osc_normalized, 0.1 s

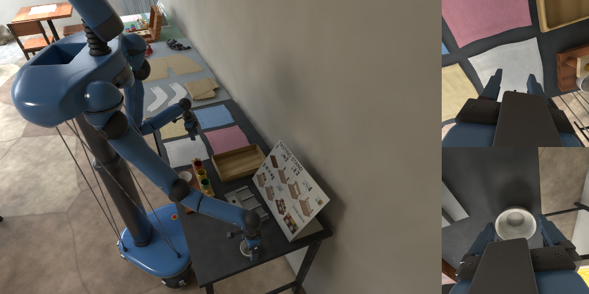R 579 -397 859, 0 0 -100, 29 -96 0, 94. L 294 282 962, 14 -4 -99, -14 -99 2, 55. Base. Camera 481 -965 2015, -1 73 -68, 100 -1 -3

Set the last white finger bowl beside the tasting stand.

[0.001, -0.003, -0.015, 0.000, 0.000, 0.000, -1.00, 0.000, 0.000, 0.000, 0.000, 0.000, 0.000, -0.17, 0.000, 0.000, 0.000]
